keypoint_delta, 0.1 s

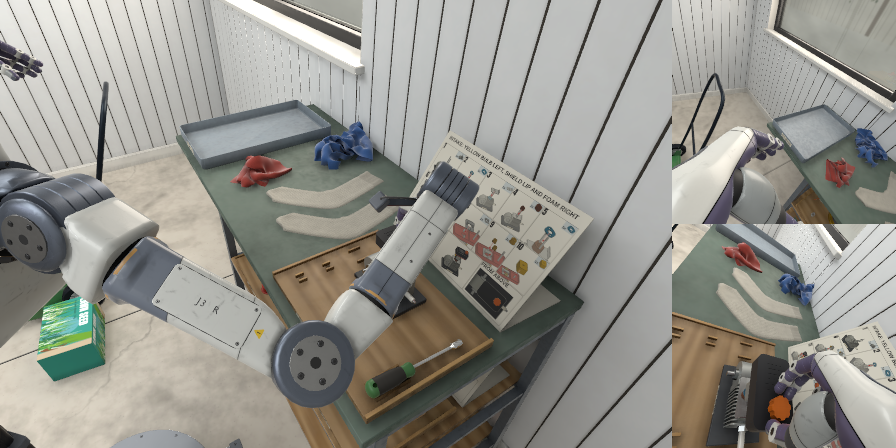R 145 544 606, 0 100 -1, -9 1 100, 30, tips 15 24 124, 24 69 125, 7 70 125, -10 40 65, -22 40 59. L -706 302 927, 76 64 8, 19 -11 -98, 96, tips 15 12 123, 21 -106 124, 4 -106 125, -13 -107 122, -28 -104 102. Camera 739, 0 63 78, 100 0 0

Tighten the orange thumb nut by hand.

R500499500518500517484499488t500505500i500497501m500495500r500500500l501499501 L500500501
